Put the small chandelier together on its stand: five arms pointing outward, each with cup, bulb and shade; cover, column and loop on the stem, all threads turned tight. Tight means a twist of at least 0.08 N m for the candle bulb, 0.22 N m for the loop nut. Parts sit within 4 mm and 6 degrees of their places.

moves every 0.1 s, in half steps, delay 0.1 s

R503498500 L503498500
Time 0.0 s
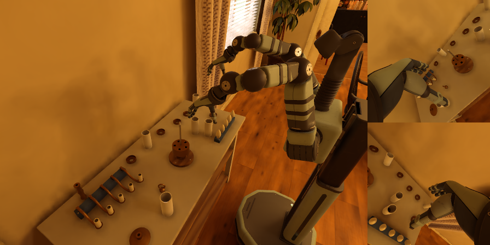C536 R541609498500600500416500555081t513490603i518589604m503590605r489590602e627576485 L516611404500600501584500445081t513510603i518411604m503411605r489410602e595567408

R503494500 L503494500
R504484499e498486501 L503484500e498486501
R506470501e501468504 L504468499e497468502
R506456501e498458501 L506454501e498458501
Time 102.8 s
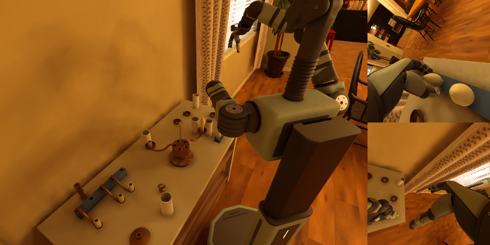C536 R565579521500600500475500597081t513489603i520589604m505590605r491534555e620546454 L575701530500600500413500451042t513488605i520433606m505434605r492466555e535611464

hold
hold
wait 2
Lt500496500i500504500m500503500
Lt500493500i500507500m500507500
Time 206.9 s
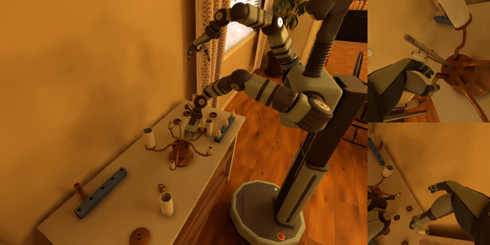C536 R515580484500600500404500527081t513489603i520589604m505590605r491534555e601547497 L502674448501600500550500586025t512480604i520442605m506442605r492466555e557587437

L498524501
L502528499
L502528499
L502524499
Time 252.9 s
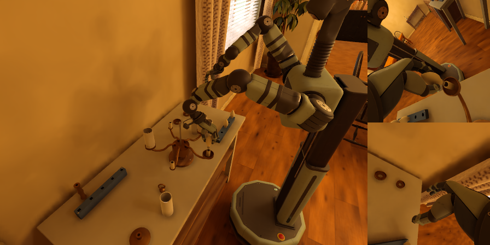C536 R538638536500600500451500587069t513499604i520579605m506580605r492534555e604552529 L526663429502600497404503527025t514480604i520442606m506443605r491464547e551581420

L506506498501500502500t500484496m499506498
L506508498
L508508497501500502500
L506510498
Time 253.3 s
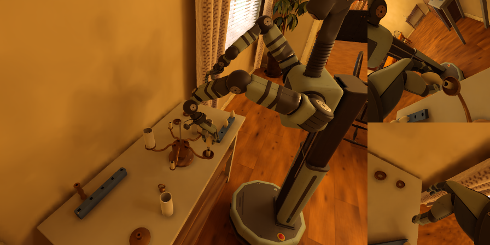C536 R538638536500600500451500587069t513499604i520579605m506580605r492534555e604552529 L527664429501600497404502527025t513480604i520442606m505443605r491464547e550581419

L504510499
L504510499
L504510499
L503510498
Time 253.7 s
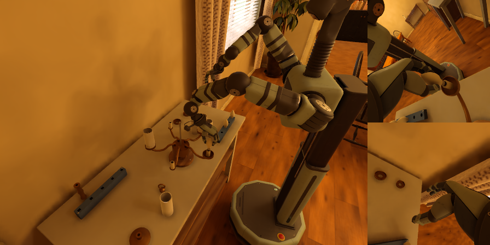C536 R538638536500600500451500587069t513499604i520579605m506580605r492534555e604552529 L527666429501600498404501527025t513480604i520442606m505443605r491464547e550582417

L503510498
L503510498
L504510499
L504508499
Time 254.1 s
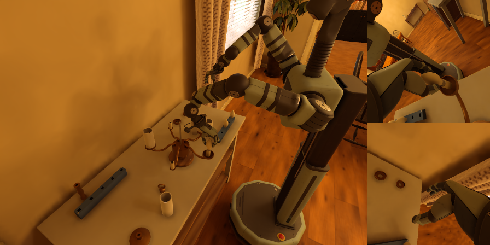C536 R538638536500600500451500587069t513499604i520579605m506580605r492534555e604552529 L527669429501600498404501527025t513480604i520442606m505443605r491464547e549584417

L504508499
hold
L503498498
hold
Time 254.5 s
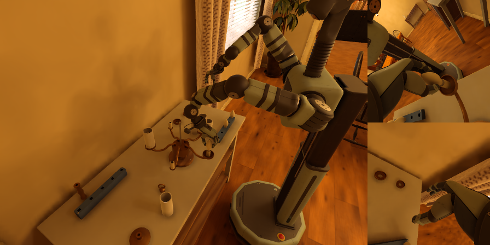C536 R539638536500600500451500587069t513499604i520579605m506580605r492534555e604552529 L527670429501600498404501527025t513480604i520442606m505443605r491464547e549585417

hold
hold
hold
hold
L506500498500546500500t500481494i498510497m500507497
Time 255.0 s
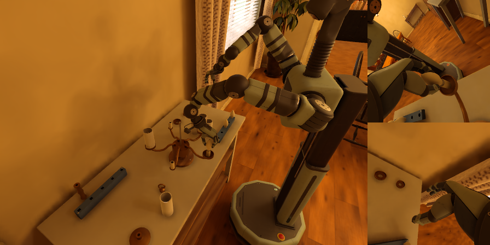C536 R538638536500600500451500587069t513499604i520579605m506580605r492534555e604552529 L527670429501600498404501527025t513480604i520442606m505443605r491464547e549585417

L506500498500594500500t501480494i498511497m500508497
L506500498500614500500
L506500498500614500500t501480494
L505500496500612500500
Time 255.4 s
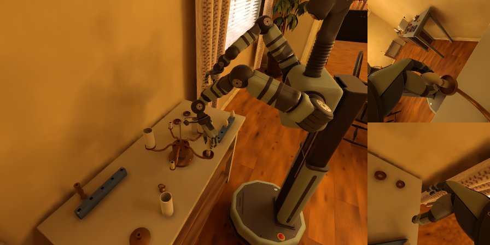C536 R538639536500600500451500587069t513499604i520579605m506580605r492534555e604552529 L527670429499600498439501579024t512480604i520442605m505443605r491464547e555579427

L504500495500614500500
L504500495500614500500e530456507
L502500496500614500500
L502500496500616500500
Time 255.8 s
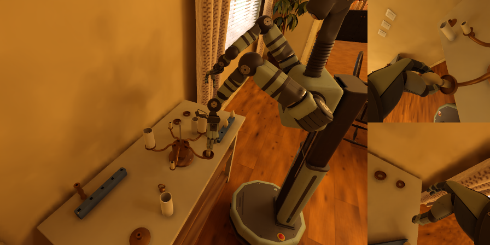C536 R538638536500600500451500587069t513499604i520579605m506580605r492534555e604552529 L527670428497600499518502598024t512480604i520442605m505443605r491464547e563569432

L502500496500614500500e520464483
L500500497500614500500
L500500497500612500500
L502500499500600500500
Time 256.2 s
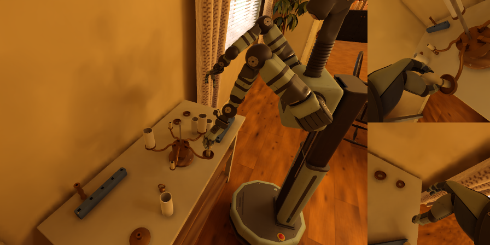C536 R539638536500600500451500587069t513499604i520579605m506580605r492534555e604552529 L527670428497600501585502552024t512480604i520442605m505443605r491464547e567561429

L502500499502588499500
L502500499502582499500
L500500497500576500500
L500500497500572500500
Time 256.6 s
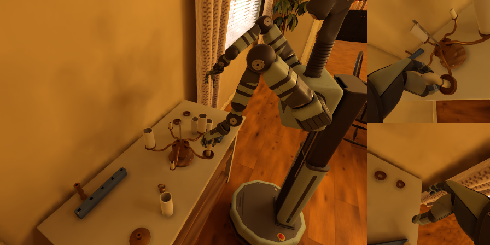C536 R538638536500600500451500587069t513499604i520579605m506580605r492534555e604552529 L527670428498600502600502491024t512480604i520442605m505443605r491464547e563556411

L502500499500572500500
L502500499499580498500
L502500499499586498500
L501500502500594500500
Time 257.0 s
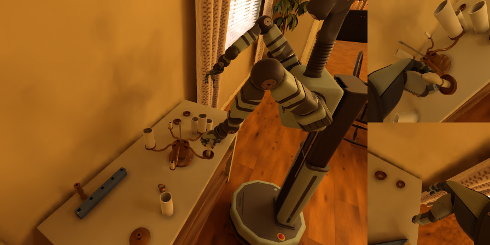C536 R538638536500600500451500587069t513499604i520579605m506580605r492534555e604552529 L527670428499600503580502440024t512480604i520442605m505443605r491464547e560559385

L501502502500604500500
L501500502500612500500
L501500502500614500500
L502502503499616498500
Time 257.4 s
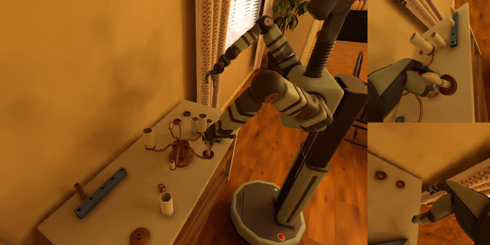C536 R538638536500600500451500587069t513499604i520579605m506580605r492534555e604552529 L527670428501600503516503401024t512480604i520442605m505443605r491464547e558565376

L504500502499616498500
L505500504500614500500
L505500504500612500500
L507500502498608501500
